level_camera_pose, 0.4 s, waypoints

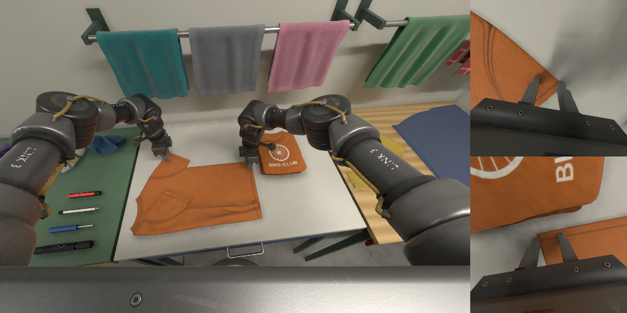R 61 693 458, 0 100 0, 13 0 -99, 36. L -316 692 501, 0 100 1, -13 0 99, 35. Base. Head 0 54. Camera 1557, 0 81 58, 100 0 0
R515673364500600500513500401036 L421673375500600501487500599035 B500500500 E500500

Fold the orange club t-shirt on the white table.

R515673364500600500513500401021 L421673374501600500487500599021
